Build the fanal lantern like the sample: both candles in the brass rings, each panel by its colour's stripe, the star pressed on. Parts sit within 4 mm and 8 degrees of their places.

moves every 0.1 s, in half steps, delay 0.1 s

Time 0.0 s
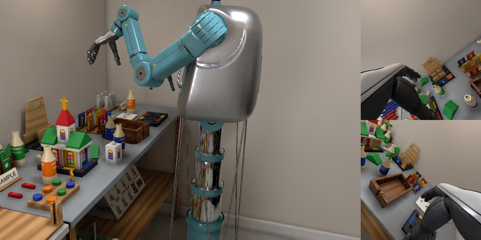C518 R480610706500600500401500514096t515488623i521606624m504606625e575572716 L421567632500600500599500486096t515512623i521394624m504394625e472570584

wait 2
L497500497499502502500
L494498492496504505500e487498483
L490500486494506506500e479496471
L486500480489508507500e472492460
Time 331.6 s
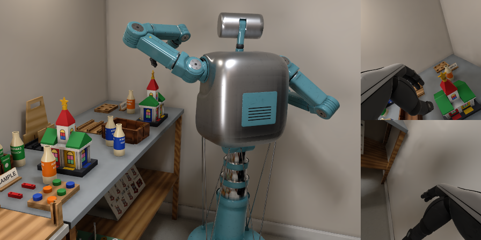C518 R635670750503600491464509593096t515488623i521606624m504606625e684619672 L478584726497597524598508480045t515483624i521423625m504424626e449540663

L505500493
hold
hold
hold
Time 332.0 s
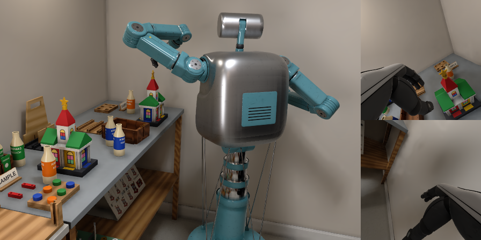C518 R635670750503600491464509593096t515488623i521606624m504606625e684619672 L478584725497597523598508480045t515483624i521423625m504424626e449540662

hold
hold
hold
hold
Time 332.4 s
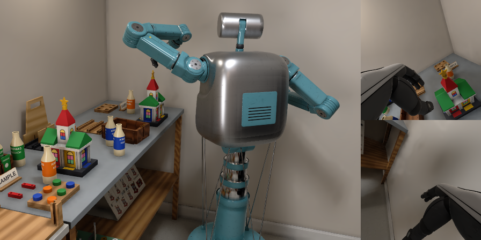C518 R635670750503600491464509593096t515488623i521606624m504606625e684619672 L478584725497597523598508480045t515483624i521423625m504424626e449540662

hold
hold
hold
hold
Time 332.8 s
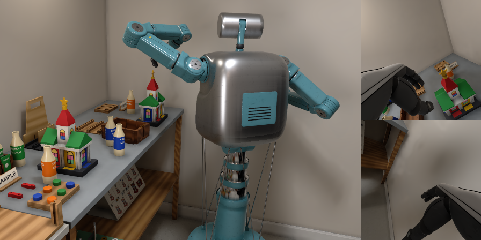C518 R635670750503600491464509593096t515488623i521606624m504606625e684619672 L478584725497597523598508480045t515483624i521423625m504424626e449540662

done
